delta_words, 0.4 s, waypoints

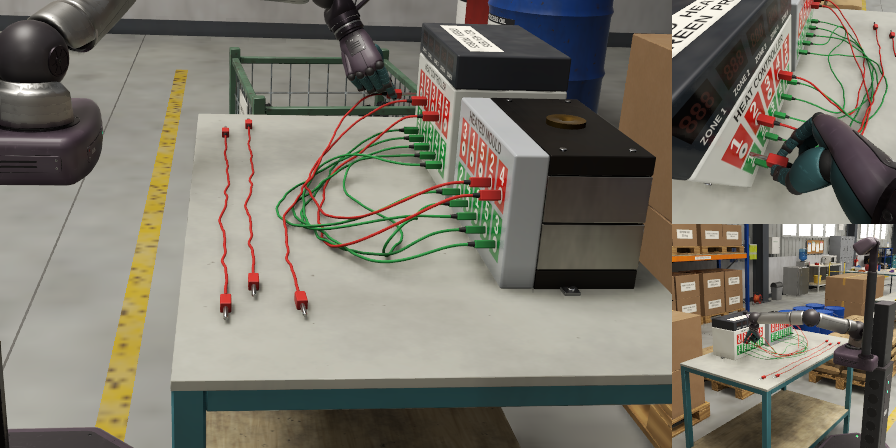R 130 444 1926, 53 80 26, 10 25 -96, 3, tips 16 34 124, 16 59 126, 6 45 63, -10 43 56, -22 42 51. Base. Camera 574, 2 36 93, 100 -5 0

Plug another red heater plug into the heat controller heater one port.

R right 11 up 2 cw 1 tipleft 2 close 3t502512496i502488496m500500500r499499500l500500500 B500500500
